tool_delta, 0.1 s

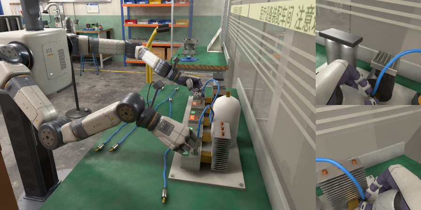R 110 383 618, 62 70 37, 59 -10 -80, 0, tips 17 37 124, 16 58 126, 7 45 66, -10 41 59, -21 40 53. L 200 384 1031, 42 69 -59, -86 9 -50, 1, tips 17 -35 124, 17 -56 125, 6 -44 64, -10 -41 57, -22 -41 52. Base. Camera 1278, 0 38 92, 100 0 0

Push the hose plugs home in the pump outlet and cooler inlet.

R496500506501499501501t498507498i501493498m500499501r500501501l501500500 L493500509499499500499t498490497i501511496m500499499r499499499l500499499 B500500500
